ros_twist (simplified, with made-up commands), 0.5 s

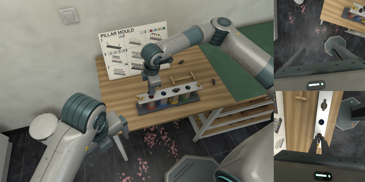R 562 32 167, 0 -1 -100, -92 40 0, 16. L 402 359 330, 0 0 -100, 0 -100 0, 128. Base. Camera 206 358 897, 46 -31 -83, -61 -79 -5

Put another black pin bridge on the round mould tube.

right_twist: {linear: {x: 0.001, y: 0.000, z: -0.045}, angular: {x: 0.01, y: -0.01, z: -0.02}}
right_gripper: {position: 0.000}
left_twist: {linear: {x: 0.000, y: 0.000, z: 0.000}, angular: {x: 0.00, y: 0.00, z: 0.00}}
left_gripper: {position: 0.128}
cmd_vel: {linear: {x: 0.000, y: 0.000}, angular: {z: 0.000}}
